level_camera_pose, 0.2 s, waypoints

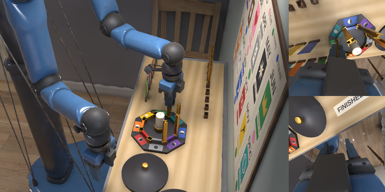R -131 874 586, 0 100 0, -50 0 -87, 54. L 93 875 885, 0 100 0, -55 0 -84, 10. Base. Camera 989, 0 69 72, 100 0 0
R467718397500600500450500413054 L523719471500600500445500416010 B500500500

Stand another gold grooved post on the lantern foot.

L523720471500600500445500416000
